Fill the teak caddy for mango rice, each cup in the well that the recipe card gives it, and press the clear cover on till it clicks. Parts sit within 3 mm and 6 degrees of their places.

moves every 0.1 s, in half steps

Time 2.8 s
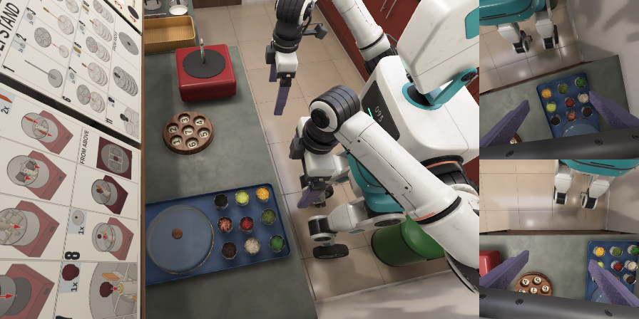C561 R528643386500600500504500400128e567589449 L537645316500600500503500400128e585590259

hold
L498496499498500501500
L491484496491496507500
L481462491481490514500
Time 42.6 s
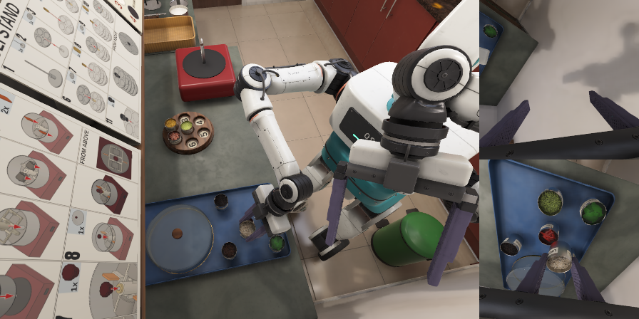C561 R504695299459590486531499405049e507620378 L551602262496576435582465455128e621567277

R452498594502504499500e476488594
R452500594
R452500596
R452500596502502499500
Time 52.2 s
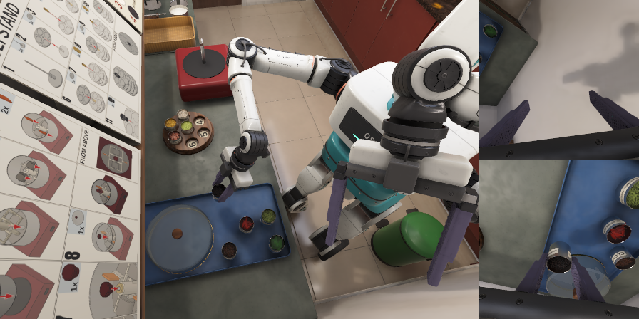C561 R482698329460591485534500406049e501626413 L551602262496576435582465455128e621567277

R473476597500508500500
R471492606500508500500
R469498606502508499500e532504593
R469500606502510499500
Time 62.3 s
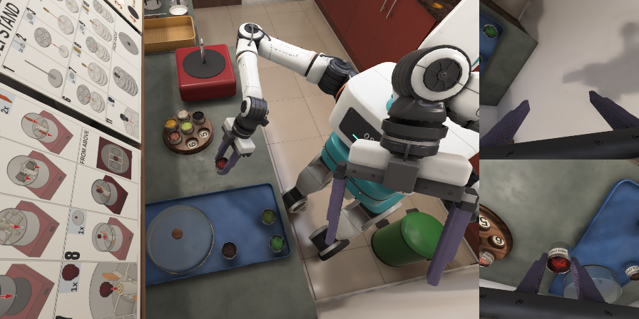C561 R484694353462591482541499409049e509632440 L551602262496576435582465455128e621567277

R457500599502506499500e553512587
R457502599500508500500
R457500599500508500500
R457500599502506499500
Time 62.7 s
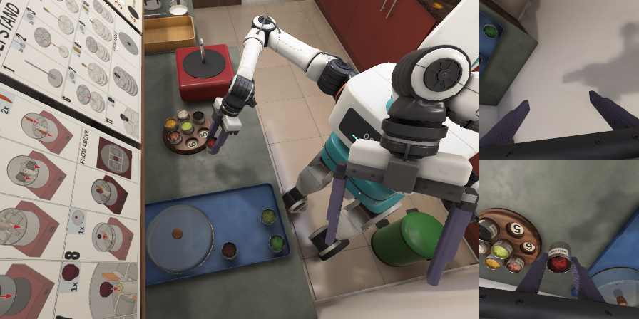C561 R474695378461591484537499407049e522635458 L551602262496576435582465455128e621568277

R457504599502506499500
R458506597501506502500
R463508589501506502500
R467510576502506499500
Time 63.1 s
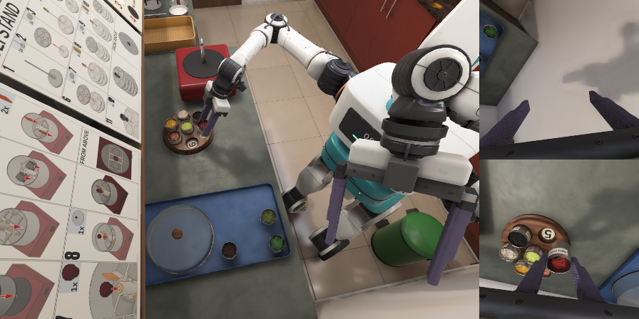C561 R465696398460591486533500406049e534639469 L551602262496576435582465455128e621568277

R476510555502504499500
R485508535500504500500
R493504519
hold
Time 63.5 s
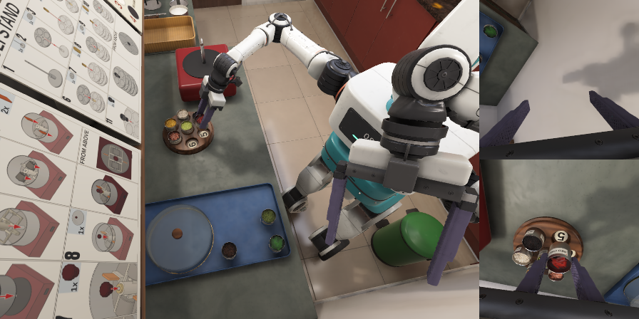C561 R462698405460591487531499405049e537640471 L551602262496576435582465455128e621568277

hold
hold
hold
R499518498
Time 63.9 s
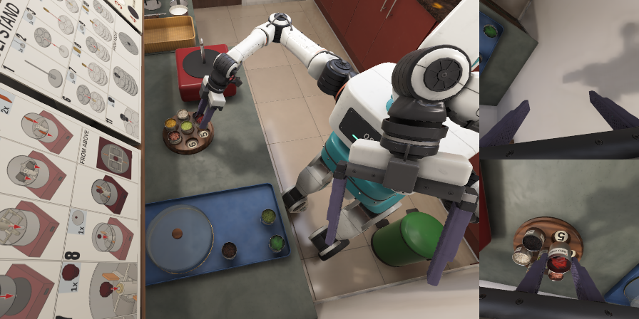C561 R462698405460591487531500405049e537640471 L551602262496576435582465455128e621568277

R499536498
R502544499
R501544502501500502500
R501540502
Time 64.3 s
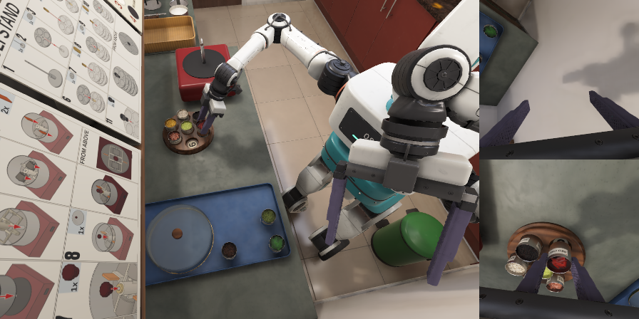C561 R462707405460591487531500405049e537640471 L551602262496576435582465455128e621568277

R500530500
R500520500
R500514500
R500508500
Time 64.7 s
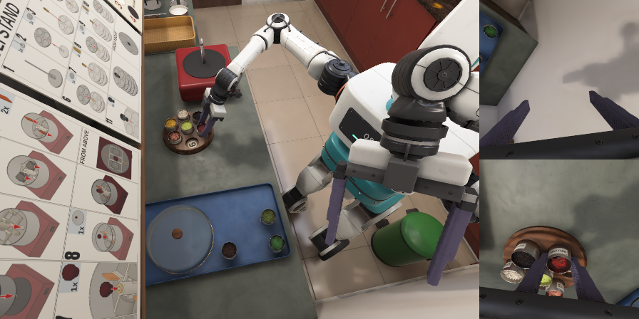C561 R462712405460591487531500405049e537640471 L551602262496576435582465455128e621568277

hold
hold
R500500500500500500510
R500500500500500500508
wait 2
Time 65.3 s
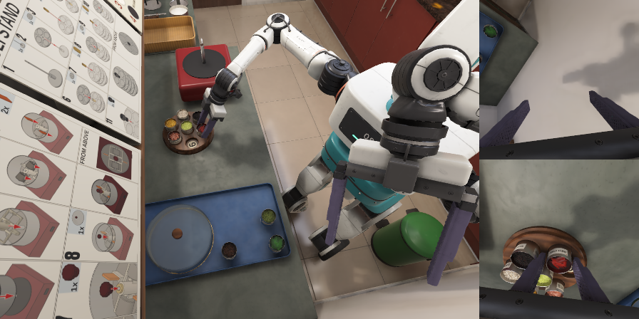C561 R462712405460591487531500405058e537640471 L551602262496576435582465455128e621568277

hold
hold
R500490500
R500472500
R507456490500498500500
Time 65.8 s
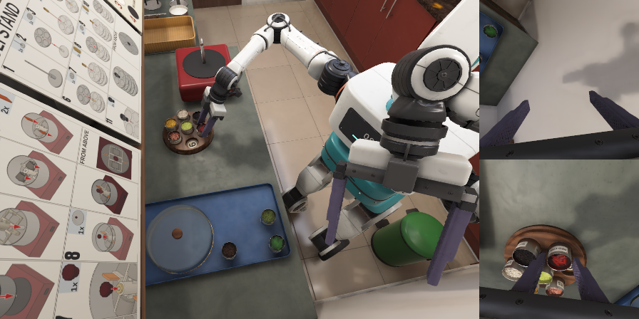C561 R462709405460591487531500405057e537640471 L551602262496576435582465455128e621568277

R519448470
R531456446500496500500
R543474424500494500500
R550490411500494500500
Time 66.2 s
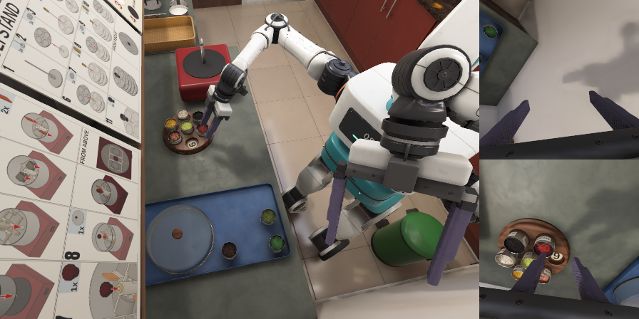C561 R468700394460590486534500406057e533639468 L551602262496576435582465455128e621568277

R553500408499494498500e451486460
R553500408499492498500e445480453 Le501494498
R553500408500492500500
R552500411500492500500
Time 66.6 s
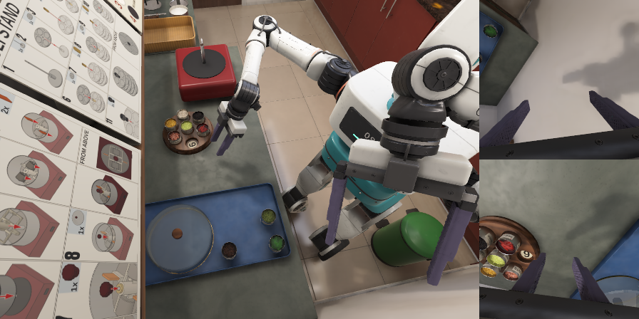C561 R480700373461590484538500408057e521636458 L551602262496576435582465455128e621567277

R553502408499492498500
R553500408499494498500e442484419
R553500408500492500500e447482413
R552500411500492500500e453486407
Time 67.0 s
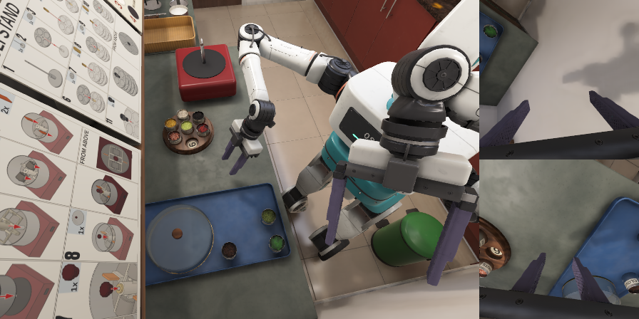C561 R491700356462591482542500409057e509633440 L551602262496576435582465455128e621567277

R552500411498492501500e461490399
R553500408498492501500
R553500408499494498500
R552500411499494498500
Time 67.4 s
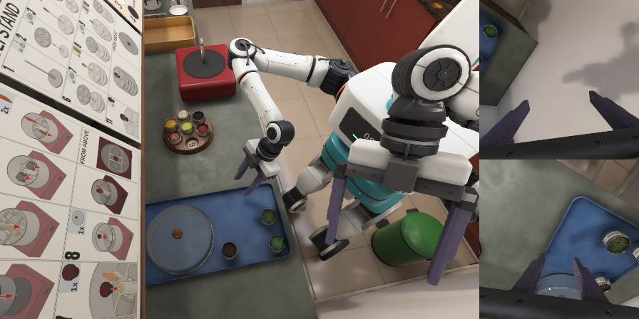C561 R504700333463591480548501412057e501631416 L551602262496576435582465455128e621567277

R551500409498492501500
R553500408498492501500
R554500410499492498500
R554504410499492498500
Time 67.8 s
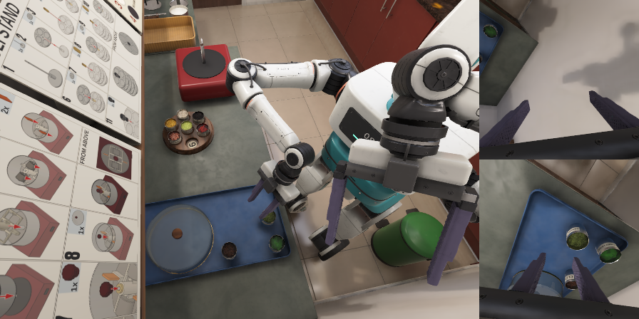C561 R516700313464591478553500415057e501631392 L551602262496576435582465455128e621567277

R552506411498492501500
R549508416498494501500
R544512426498494501500
R534512443
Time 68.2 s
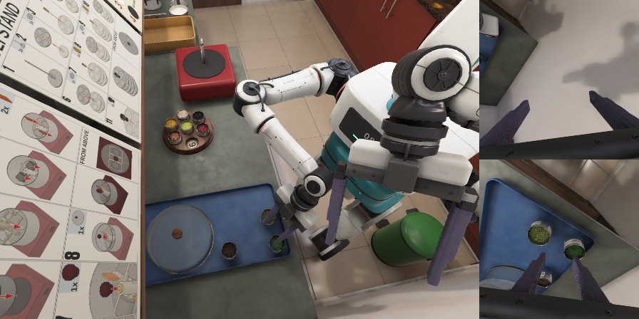C561 R527702295465591477557500417057e507632372 L551602262496576435582465455128e621567277

R522510461500496500500
R512506476
R506504490
hold
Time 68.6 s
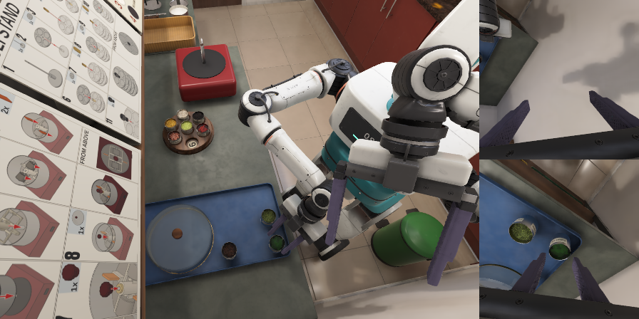C561 R530704289465591476558501418057e510634366 L551602262496576435582465455128e621567277

hold
hold
R498514501498500501507
R498528501
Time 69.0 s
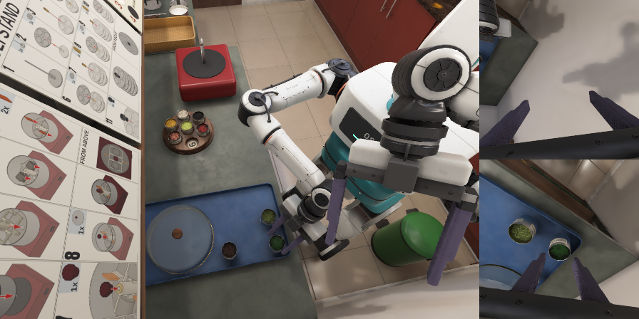C561 R530705289465591476558500418057e510634366 L551602262496576435582465455128e621567277

R501534502
R501534502
R500526500
R500518500
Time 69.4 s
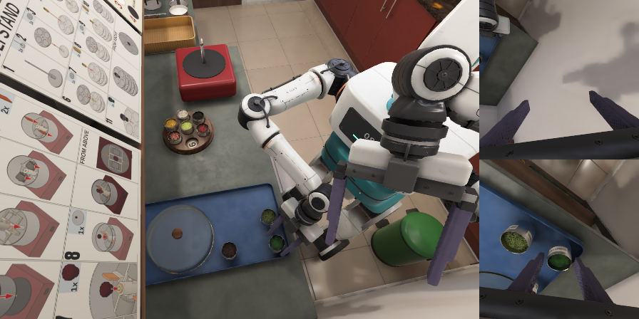C561 R530712289465590475558500418064e510638366 L551602262496576435582465455128e621567277

R500508500
R500502500
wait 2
R500500500500500500460
R500500500500500500460
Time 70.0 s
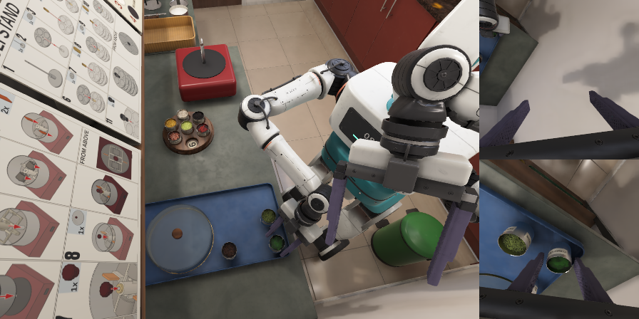C561 R530713289465590475558500419064e510638366 L551602262496576435582465455128e621567277

R500500500500500500460
R500500500500500500460
R500500500500500500490
R500500500500500500490
R500490500500500500490
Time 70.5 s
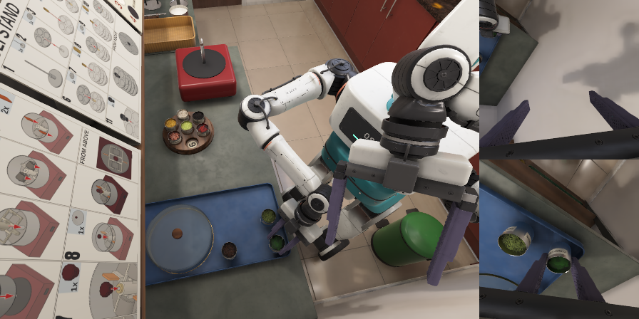C561 R530713289465590475558500419049e510638366 L551602262496576435582465455128e621567277

R500472500
R498448501
R497424503
R483424521502502499500
